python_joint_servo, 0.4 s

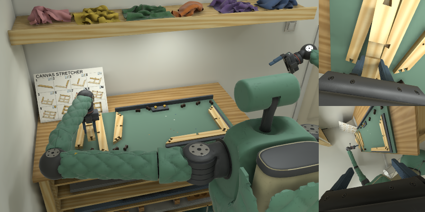R joints 82 83 -66 109 -34 75 -147, 631 -418 361, 3 86 -50, -10 -50 -86, 110. L joints 86 79 -87 100 89 -89 23, 697 625 100, 0 0 -100, 3 -100 0, 39. Torso joints 582. Base. Camera -743 615 1168, 81 -22 -55, -25 -97 0
right.servo_j([1.432, 1.453, -1.152, 1.901, -0.588, 1.306, -2.565])
right.gripper.move(0.110)
left.servo_j([1.502, 1.377, -1.526, 1.738, 1.549, -1.547, 0.393])
left.gripper.move(0.039)
torso.move(0.582)
base.move(0.000, 0.000, 0.000)

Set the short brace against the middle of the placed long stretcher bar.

right.servo_j([1.434, 1.453, -1.151, 1.901, -0.588, 1.307, -2.563])
left.servo_j([1.510, 1.310, -1.533, 1.876, 1.545, -1.554, 0.589])
left.gripper.move(0.028)
torso.move(0.581)
